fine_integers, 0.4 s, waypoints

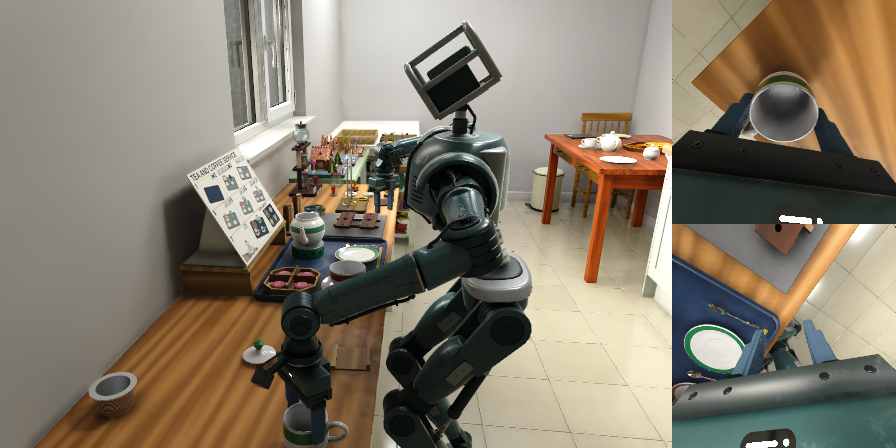R 240 -421 873, 0 0 -100, -71 -71 0, 49. L 323 623 803, 0 1 -100, 65 -76 -1, 77. Base. Camera 160 1317 1411, 14 -94 -33, -99 -14 -2
24027,-42081,87282,28976,-12037,45,4936,32336,62345,80265,-29410,-10854,-32,7737,0,0,0

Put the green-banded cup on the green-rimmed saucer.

24019,-42087,87272,28979,-12038,47,4936,32306,62315,83067,-29411,-10852,-26,6900,-13,-12,1
